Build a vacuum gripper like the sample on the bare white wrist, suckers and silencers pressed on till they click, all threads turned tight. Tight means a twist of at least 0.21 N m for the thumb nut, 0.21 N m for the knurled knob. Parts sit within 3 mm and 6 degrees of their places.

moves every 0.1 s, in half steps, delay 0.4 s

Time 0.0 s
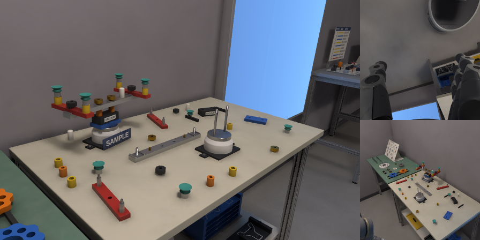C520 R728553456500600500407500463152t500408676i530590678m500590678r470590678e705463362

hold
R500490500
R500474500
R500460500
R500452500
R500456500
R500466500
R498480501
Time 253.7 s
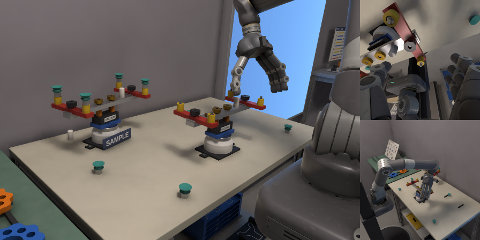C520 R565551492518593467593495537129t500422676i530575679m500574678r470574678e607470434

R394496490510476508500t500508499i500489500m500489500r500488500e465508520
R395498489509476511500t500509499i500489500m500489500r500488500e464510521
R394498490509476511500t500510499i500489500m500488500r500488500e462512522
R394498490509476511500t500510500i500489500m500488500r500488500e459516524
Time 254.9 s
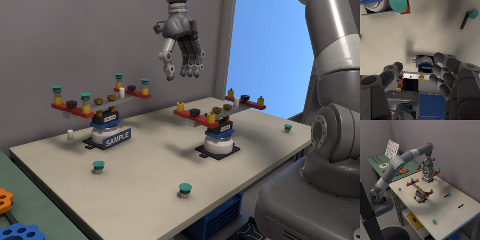C520 R499545489511599492562499578063t500449676i530536679m500535678r470533678e578478449

R395500492504476514500t500512500e435534506
R395502492504476514500t500502499i500498499m500498499r500498499e430536502
R396506493504476514500t500504499i500497499m500497499r500497499e428540499
R396512493503476515500t500501500i500500499m500499500r500499500
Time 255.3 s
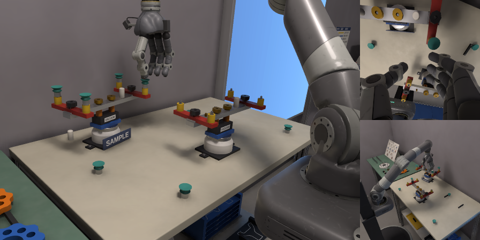C520 R476544487503600497547501588040t500462676i530526679m500526678r470526678e563485452

R399520494503476515500t500506499i500498500m500498500r500498500
R400528493503476515500t500510498i500497499m500497499r500497499
R406542494501476513500t500511497i500495499m500495499r500495499
R417554497501478513500t500500501i500502500m500502500r500502500
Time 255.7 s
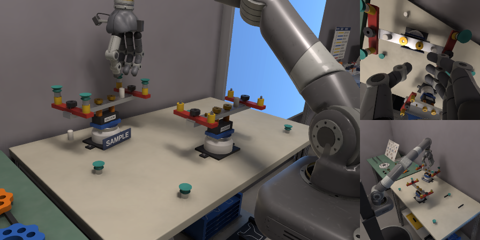C520 R449546484493600499527503596030t500470675i530523678m500523678r470523677e545494451

R438562497501480513500i500504501m500504501r500504501
R461558499500484512500
R479546501500490507500
R489536502500494504500e507520519
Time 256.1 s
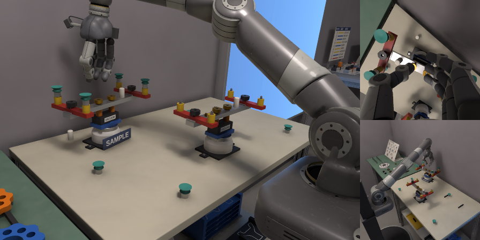C520 R431553482485599497511504599019t500478674i530520677m500520677r470520677e529506448

R497520502e508512516
hold
hold
hold
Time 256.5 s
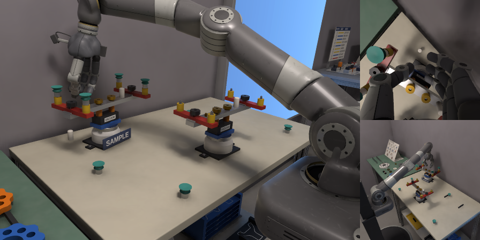C520 R423564482480598496500505600027t500474676i530524678m500524678r470524678e528512451

R496514500
R492528498498500501500
R491534497
R494532499
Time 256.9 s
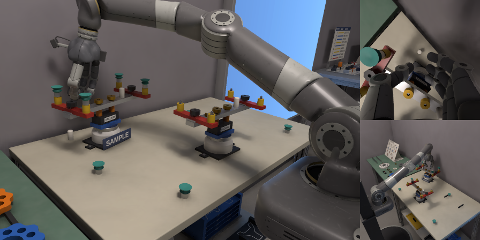C520 R423566482479598496499504600027t500474676i530524678m500524678r470524678e529512452

R494532499
R493532500
R492534498
R493532497
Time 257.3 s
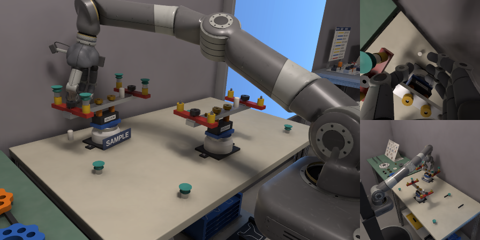C520 R421572481479598495499505600027t500474676i530524678m500524678r470524678e528515453

R493530497
R493532497
R492534498
R494530499
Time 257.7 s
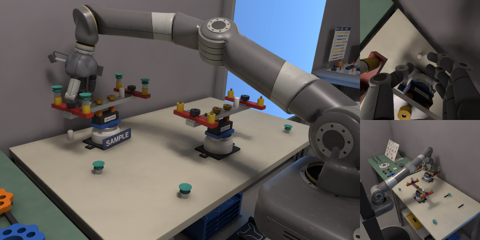C520 R419579481479598495499505600027t500474676i530524678m500524678r470524678e527518454

R497516499
hold
R500500500
hold
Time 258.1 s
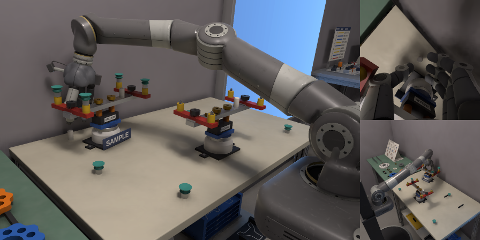C520 R418587481479598495499505600027t500474676i530524678m500524678r470524678e526521454

R500502500
R498514501
R496526500e499518506
R492536498e496522505
R492536498e494520502
